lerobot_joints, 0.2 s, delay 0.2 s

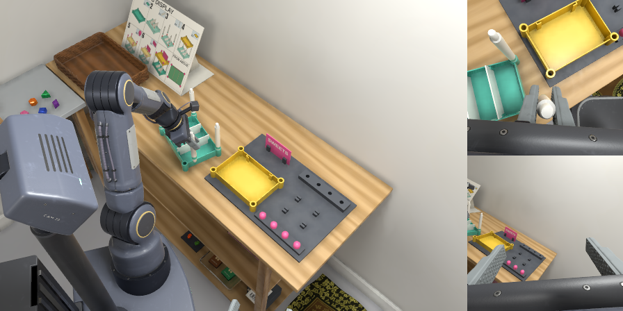R joints 6 -31 -19 139 67 65 39, 300 -157 447, 60 80 -7, 74 -52 43, 110. L joints 46 8 -21 115 37 37 78, 293 511 180, 46 -5 -89, -10 -99 1, 17. Torso joints 583. Base. Camera 174 -429 1327, 16 59 -79, 97 -26 0
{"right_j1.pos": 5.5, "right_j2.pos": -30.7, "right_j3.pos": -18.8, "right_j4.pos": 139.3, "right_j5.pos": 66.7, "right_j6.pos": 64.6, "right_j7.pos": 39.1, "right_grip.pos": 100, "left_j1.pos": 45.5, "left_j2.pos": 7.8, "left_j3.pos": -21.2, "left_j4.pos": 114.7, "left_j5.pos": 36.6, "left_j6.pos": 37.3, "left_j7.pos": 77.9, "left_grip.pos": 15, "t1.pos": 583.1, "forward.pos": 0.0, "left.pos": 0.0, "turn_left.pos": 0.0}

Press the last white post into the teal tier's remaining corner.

{"right_j1.pos": 5.5, "right_j2.pos": -30.7, "right_j3.pos": -18.8, "right_j4.pos": 139.3, "right_j5.pos": 66.7, "right_j6.pos": 64.5, "right_j7.pos": 39.1, "right_grip.pos": 100, "left_j1.pos": 55.4, "left_j2.pos": 7.3, "left_j3.pos": -27.1, "left_j4.pos": 114.8, "left_j5.pos": 42.3, "left_j6.pos": 43.5, "left_j7.pos": 65.0, "left_grip.pos": 0, "t1.pos": 583.1, "forward.pos": 0.0, "left.pos": 0.0, "turn_left.pos": 0.0}
